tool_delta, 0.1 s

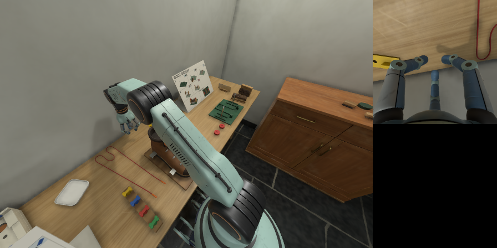R -345 583 517, -1 100 0, -99 -1 -15, 32, tips 0 -24 146, 21 12 147, -20 12 146. Base. Camera 666, 0 72 70, 100 0 0

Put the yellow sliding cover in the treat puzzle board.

R454456502500499483499t500500500i500501500m500500500 B500500500
